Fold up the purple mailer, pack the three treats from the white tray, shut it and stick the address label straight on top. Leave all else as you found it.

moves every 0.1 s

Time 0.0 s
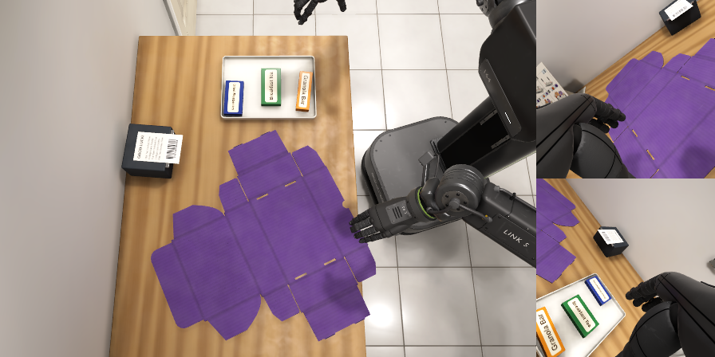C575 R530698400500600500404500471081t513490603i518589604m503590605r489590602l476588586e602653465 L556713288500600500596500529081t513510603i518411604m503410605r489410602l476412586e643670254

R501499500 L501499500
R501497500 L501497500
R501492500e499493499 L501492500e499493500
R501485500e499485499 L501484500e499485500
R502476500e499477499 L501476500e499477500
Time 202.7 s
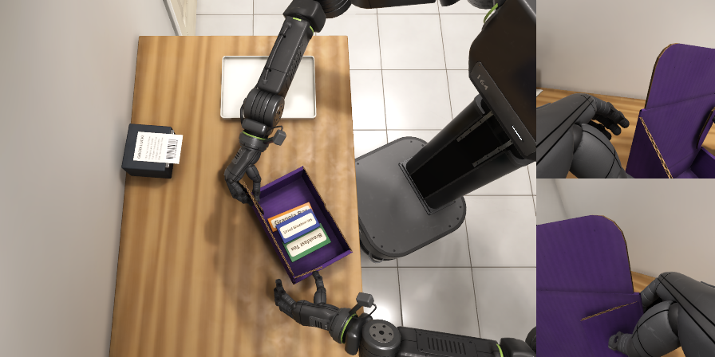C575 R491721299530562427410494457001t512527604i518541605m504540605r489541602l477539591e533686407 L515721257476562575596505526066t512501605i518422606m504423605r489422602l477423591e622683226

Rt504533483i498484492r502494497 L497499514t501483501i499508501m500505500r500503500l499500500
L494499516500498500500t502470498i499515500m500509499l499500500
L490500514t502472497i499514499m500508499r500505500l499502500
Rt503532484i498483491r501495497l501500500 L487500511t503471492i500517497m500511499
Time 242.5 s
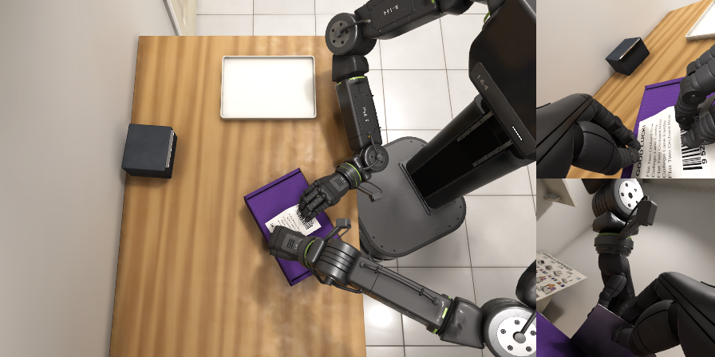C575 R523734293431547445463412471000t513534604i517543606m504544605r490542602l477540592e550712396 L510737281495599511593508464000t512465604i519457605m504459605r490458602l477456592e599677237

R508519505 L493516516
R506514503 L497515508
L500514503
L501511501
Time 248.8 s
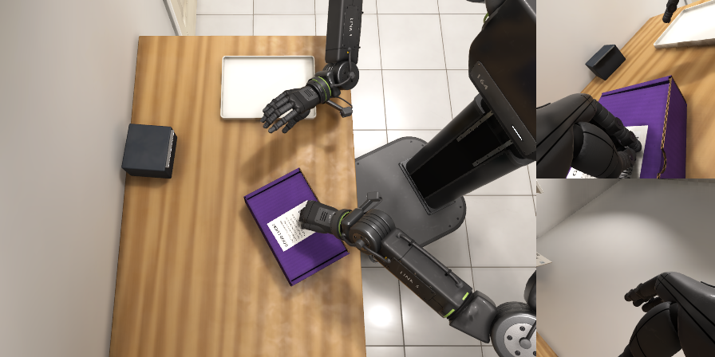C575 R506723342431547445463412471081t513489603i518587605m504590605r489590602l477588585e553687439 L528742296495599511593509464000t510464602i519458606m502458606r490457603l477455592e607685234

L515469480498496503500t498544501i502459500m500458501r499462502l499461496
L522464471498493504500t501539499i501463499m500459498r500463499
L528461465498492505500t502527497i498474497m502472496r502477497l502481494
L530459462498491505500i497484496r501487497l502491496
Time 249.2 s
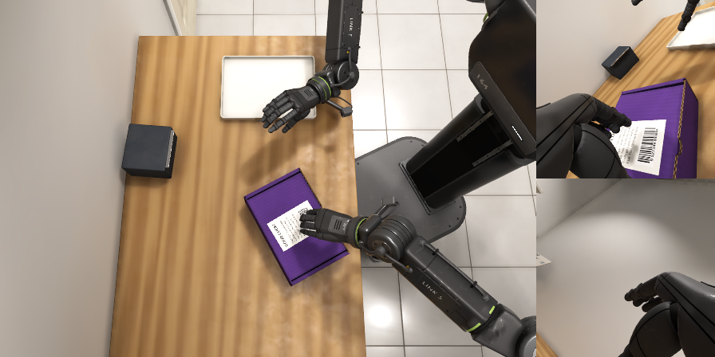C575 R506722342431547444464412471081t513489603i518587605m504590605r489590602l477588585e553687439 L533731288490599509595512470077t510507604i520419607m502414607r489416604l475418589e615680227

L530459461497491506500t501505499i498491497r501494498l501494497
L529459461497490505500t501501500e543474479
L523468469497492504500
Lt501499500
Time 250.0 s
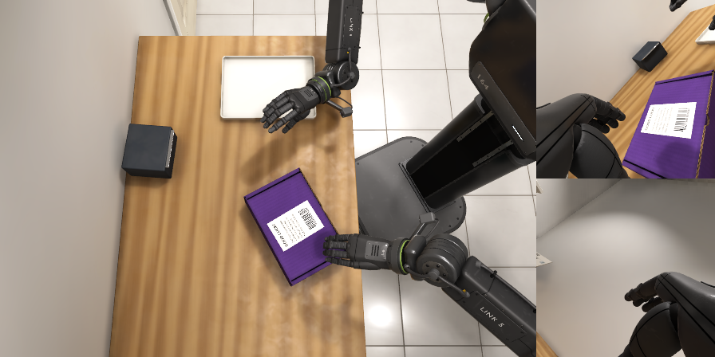C575 R506722342431547445463412471081t513489603i518587605m504590605r489590602l477588585e553687439 L543717273483598503597517480081t512510603i518410604m503410606r490410602l476412586e631671219

hold
hold
hold
hold
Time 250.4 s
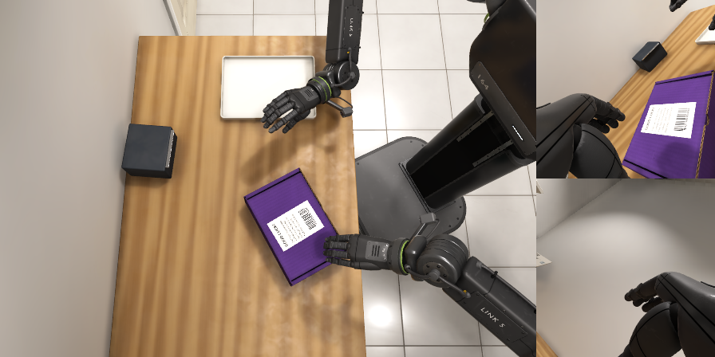C575 R506722342431547445464412471081t513489603i518587605m504590605r489590602l477588585e553687439 L543717273483598503596517480081t512510603i517411604m503410606r490410602l476412586e632671219

hold
hold
hold
hold
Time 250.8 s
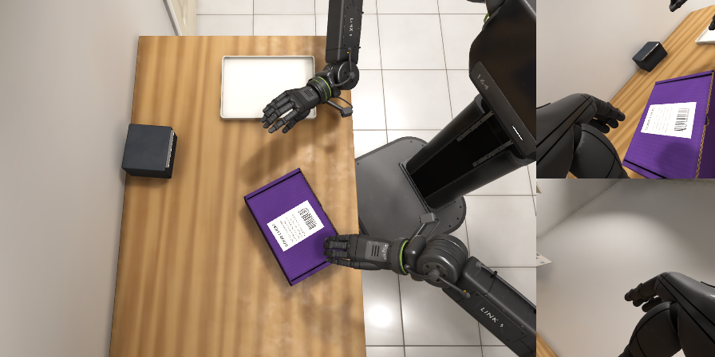C575 R506722342431547445463412471081t513489603i518587605m504590605r489590602l477588585e553687439 L543717273483598503596517480081t512510603i517411604m503410606r490410602l476412586e631671219

hold
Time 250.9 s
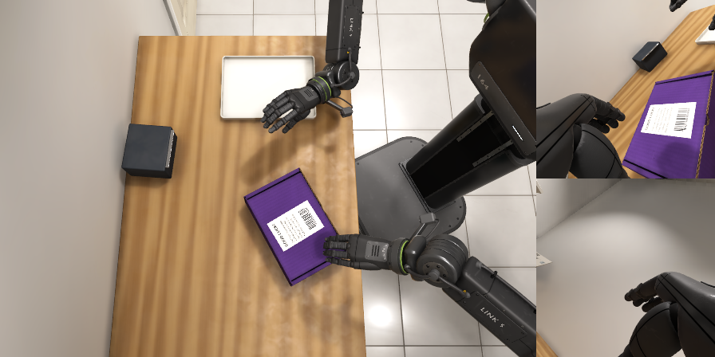C575 R506722342431547445463412471081t513489603i518587605m504590605r489590602l477588585e553687439 L543717273483598503596517480081t512510603i517411604m503410606r490410602l476412586e631671219

hold
hold
hold
hold
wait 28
done
